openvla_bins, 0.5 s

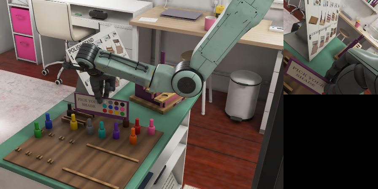R -162 14 1336, -2 88 48, 34 -44 83, 1, tips 19 44 148, 31 64 150, 9 65 150, -13 49 71. Base. Camera 803, 2 -88 -48

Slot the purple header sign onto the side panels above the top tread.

169 55 145 127 79 95 0 128 128 128 128 128 128 128 128 128 128 130 126 128 128 128
